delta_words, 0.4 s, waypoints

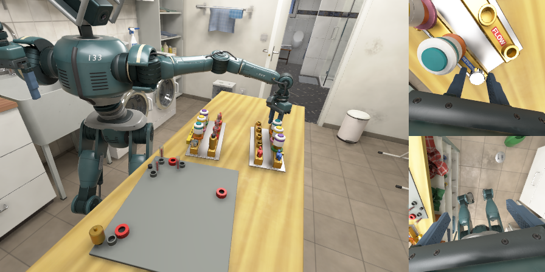R -509 231 550, 0 100 0, -100 0 5, 110. L 366 463 900, 0 100 0, -43 0 90, 39. Base. Camera 1383, 3 52 85, 100 -6 0

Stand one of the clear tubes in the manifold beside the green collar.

R right 0 L right 1 up 15 B500500500
